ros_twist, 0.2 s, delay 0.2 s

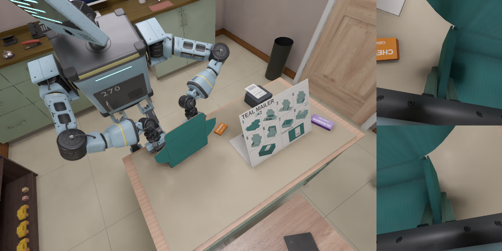R 457 33 54, 51 4 -86, 8 -100 0, 9. L 433 262 48, 46 3 -89, 9 -100 1, 9. Base. Camera 948 -18 917, -56 24 -79, 50 86 -10

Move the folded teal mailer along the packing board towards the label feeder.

right_twist: {linear: {x: -0.002, y: 0.019, z: -0.067}, angular: {x: 0.00, y: 0.00, z: 0.00}}
right_gripper: {position: 0.000}
left_twist: {linear: {x: -0.008, y: 0.017, z: -0.066}, angular: {x: 0.00, y: 0.00, z: 0.00}}
left_gripper: {position: 0.000}
cmd_vel: {linear: {x: 0.000, y: 0.000}, angular: {z: 0.00}}
